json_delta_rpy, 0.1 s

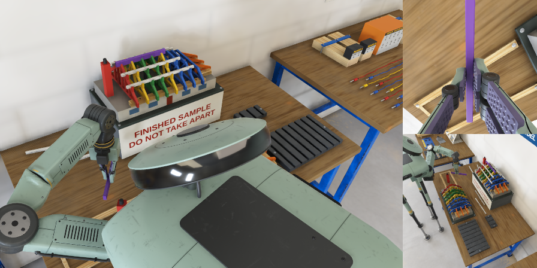R 570 -63 140, 0 0 -100, -73 -68 0, 9. Base. Camera -130 340 1062, 46 -57 -68, -73 -68 7

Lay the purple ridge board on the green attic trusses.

{"arm": {"position": {"x": -11.3, "y": -18.5, "z": 7.2}, "rotation": {"roll": -0.1, "pitch": -0.1, "yaw": -4.0}, "grip": 0.00}}
